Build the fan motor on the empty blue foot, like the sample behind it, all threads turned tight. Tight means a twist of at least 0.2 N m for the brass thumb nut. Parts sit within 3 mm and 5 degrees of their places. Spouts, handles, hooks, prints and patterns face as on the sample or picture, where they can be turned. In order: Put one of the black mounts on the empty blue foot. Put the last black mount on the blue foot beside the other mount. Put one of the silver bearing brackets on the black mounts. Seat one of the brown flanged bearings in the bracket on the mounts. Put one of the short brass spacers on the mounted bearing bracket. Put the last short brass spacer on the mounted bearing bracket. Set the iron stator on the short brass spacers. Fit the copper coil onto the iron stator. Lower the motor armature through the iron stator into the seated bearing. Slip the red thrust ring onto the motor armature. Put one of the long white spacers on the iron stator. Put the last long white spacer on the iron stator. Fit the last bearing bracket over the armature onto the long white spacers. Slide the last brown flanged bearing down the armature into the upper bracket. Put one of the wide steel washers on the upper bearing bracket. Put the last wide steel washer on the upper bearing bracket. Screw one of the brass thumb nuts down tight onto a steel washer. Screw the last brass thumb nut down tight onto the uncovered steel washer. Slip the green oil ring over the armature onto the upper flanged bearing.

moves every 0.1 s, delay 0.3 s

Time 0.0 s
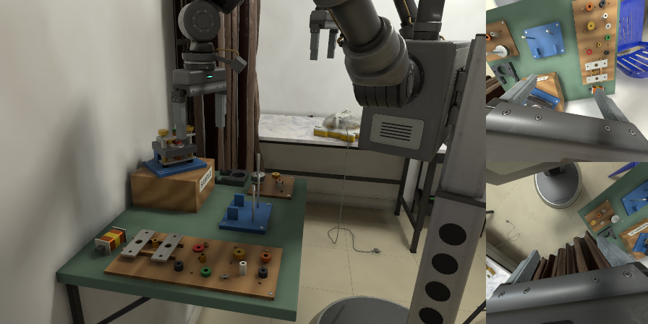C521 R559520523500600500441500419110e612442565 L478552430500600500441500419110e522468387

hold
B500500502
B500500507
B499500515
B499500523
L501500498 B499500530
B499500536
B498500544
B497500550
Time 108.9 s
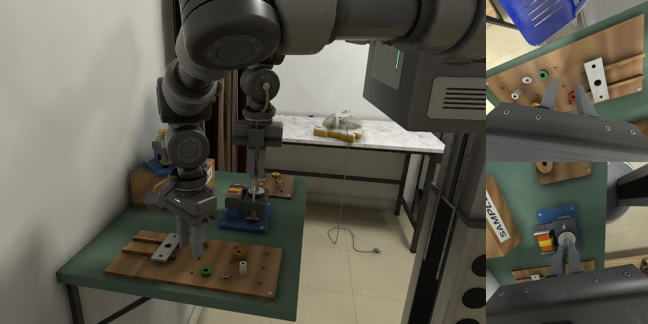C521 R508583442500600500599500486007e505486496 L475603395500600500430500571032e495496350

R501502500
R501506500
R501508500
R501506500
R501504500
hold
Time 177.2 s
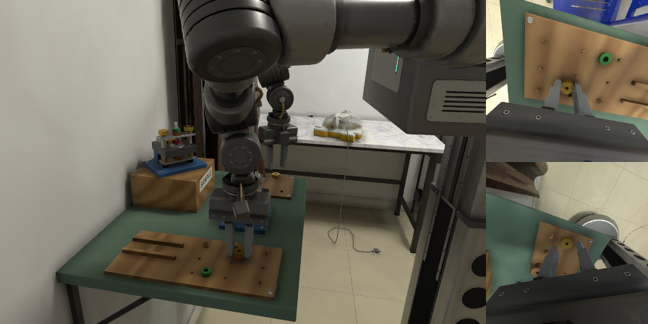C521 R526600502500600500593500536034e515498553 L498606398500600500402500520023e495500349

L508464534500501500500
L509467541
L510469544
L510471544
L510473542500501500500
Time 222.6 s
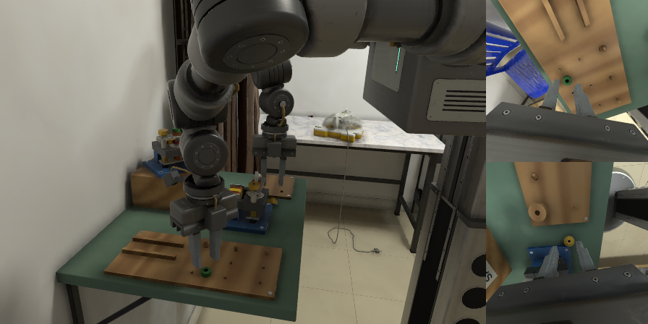C521 R520597463500600494600500495034e504500518 L483602385500600500578500562028e500496338

R500501499
hold
hold
hold
hold
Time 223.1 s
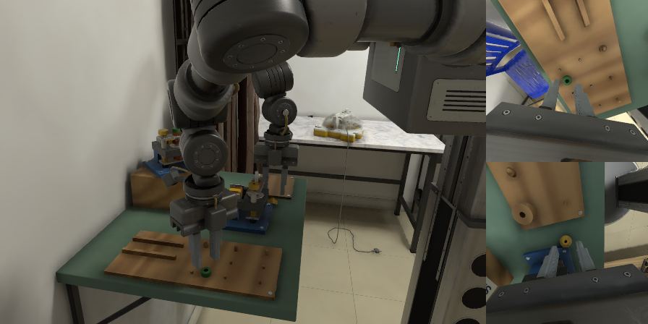C521 R521602460498600491598500480034e504505517 L483602385500600500578500562028e500496338

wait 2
R500504500
R500508500e500504499
R500514500e500507498
R500516501e501510498
R500515501e502513498
R500510500
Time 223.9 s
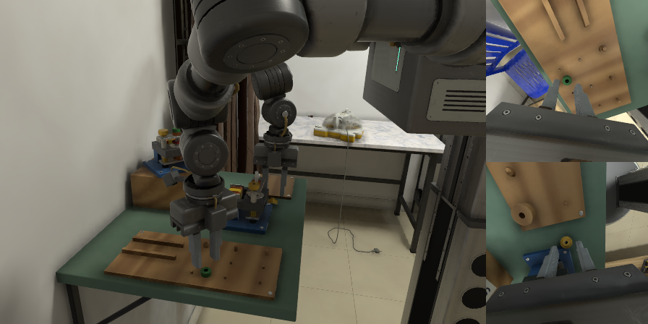C521 R521603460498600491598500480034e504506517 L483602385500600500578500562028e500496338

hold
hold
hold
R500500500500501500482
hold
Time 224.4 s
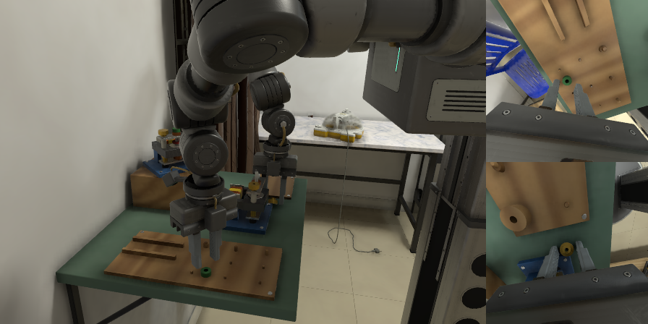C521 R521609460498600491598500480034e505510517 L483602385500600500578500562028e500496338

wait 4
R500500500500500500490
hold
hold
R500493500
R501486501
R501481504497500501500
R502482507494500501500
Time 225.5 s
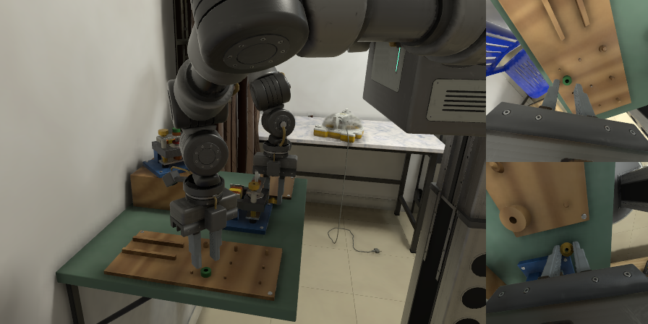C521 R521609460498600491598500479023e505510517 L483602385500600500578500562028e500496338

R504489513488501502500
R505496518484502503500
R507501522481503504500
R507502523480503505500
R507502523480503505500
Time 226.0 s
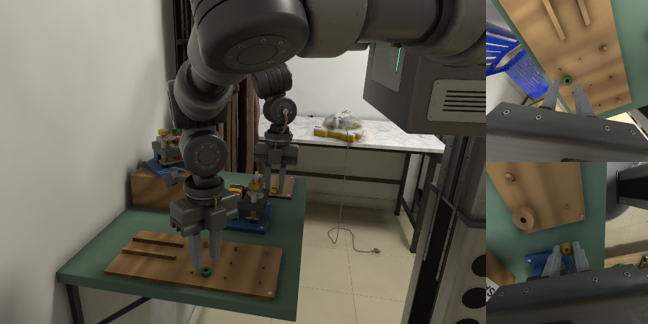C521 R521602462496599484598500479023e506506526 L483602385500600500578500562028e500496338

R506501523480503505500
R506501523479504506500
R506501523479504506500e573522562
R506501524480503506500e571515551
R506500524480503506500e565510538
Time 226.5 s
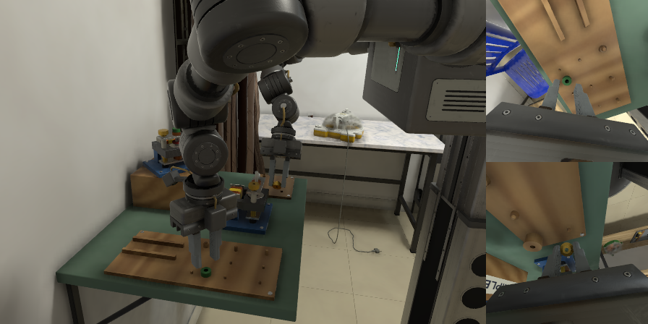C521 R524603473488588453597500474023e526520565 L483602385500600500578500562028e500496338

R506500524480503507500
R506500524480503507500
R505500522482502507500
R504500519485502506500
R503500513489502504500
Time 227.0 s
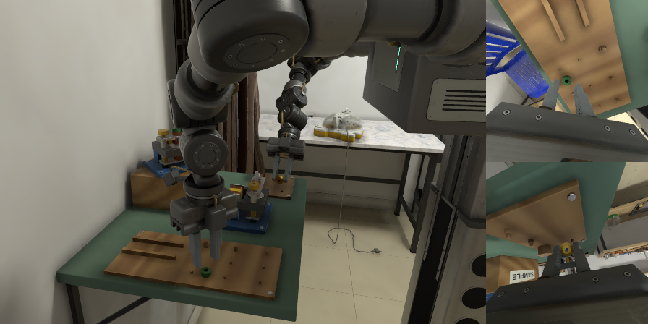C521 R527603485477566428595499469023e559528589 L483602385500600500578500562028e500496338

R502500509493501502500
hold
R500500501499500500500
hold
hold
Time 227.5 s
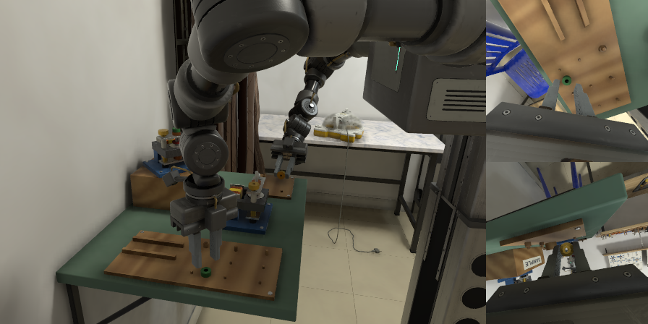C521 R529603494469545416594500466023e573529594 L483602385500600500578500562028e500496338

hold
hold
hold
R500500499
hold
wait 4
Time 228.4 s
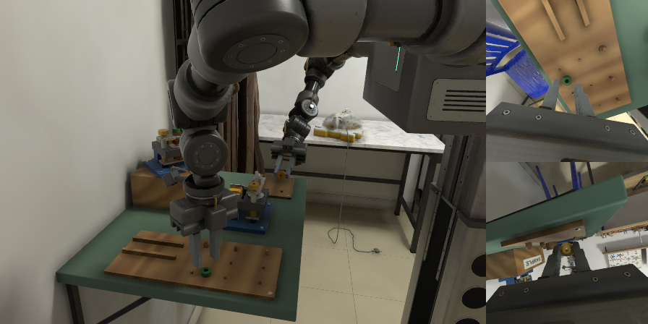C521 R529603494469545416594500466023e573529594 L483602385500600500578500562028e500496338

hold
R501503500
R501506500
R500508500
R499507500
R500505500
R501502500500500500510
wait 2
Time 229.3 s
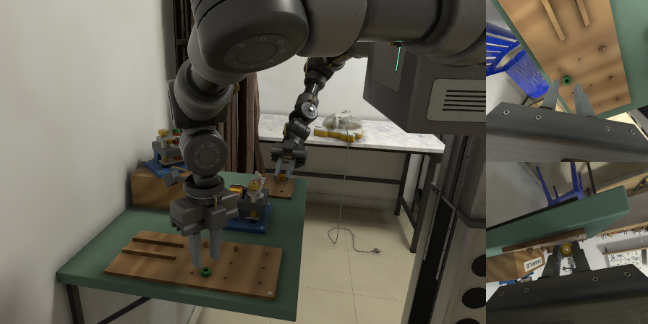C521 R529606494469545416594500466023e573531593 L483602385500600500578500562028e500496338

hold
hold
hold
hold
R500499500502500500500
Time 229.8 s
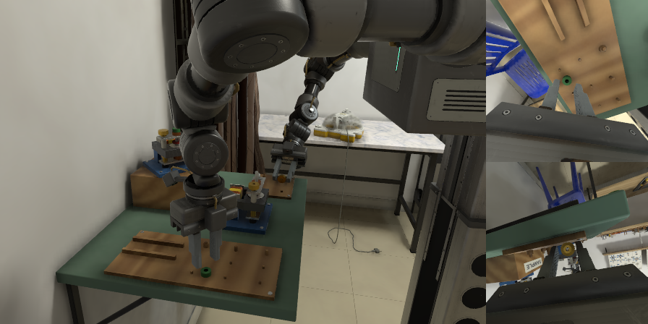C521 R529606494469545416594500466033e573531593 L483602385500600500578500562028e500496338

R500499500505500499500
R500499500510500496500
R500500500515500494500
R499499499518500493500
R500499499519500493500e476488496
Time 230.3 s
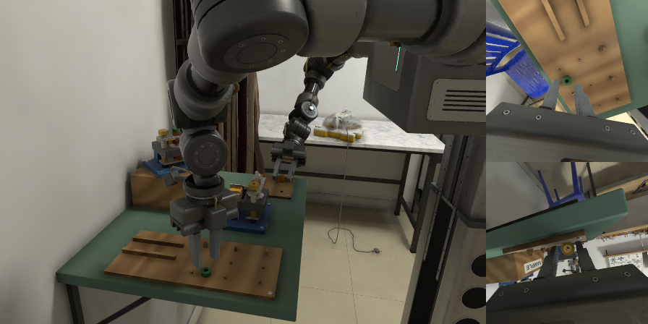C521 R529606494470548418594500466033e572530593 L483602385500600500578500562028e500496338

R500499500520500493500
R501500501521500492500
R500500500521500492500
R500500500520500492500
R500500500520500493500
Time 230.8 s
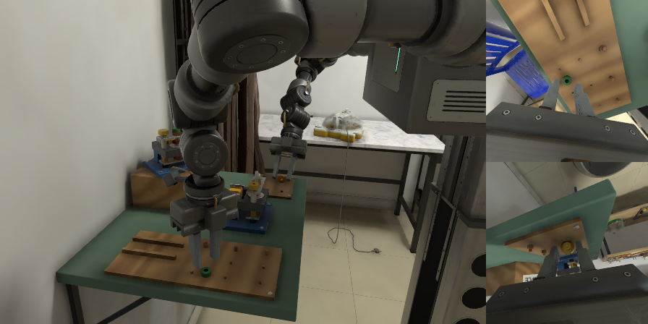C521 R529606494477574437594500465033e564525592 L483602385500600500578500562028e500496338

R500500500520500492500
R500501500521500492500e433477448
R500500500521500492500
R501501501521500492500
R501501501521500492500
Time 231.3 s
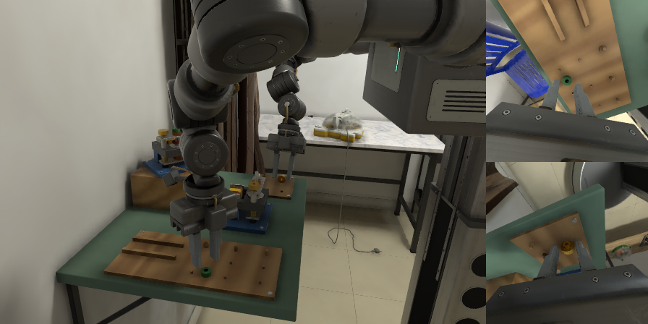C521 R529606494487593465594500465033e540519579 L483602385500600500578500562028e500496338

R501501501521500492500
R501500500521500492500
R501500500521500492500
R501500500521500492500e479491437
R502500501520500492500e485492438
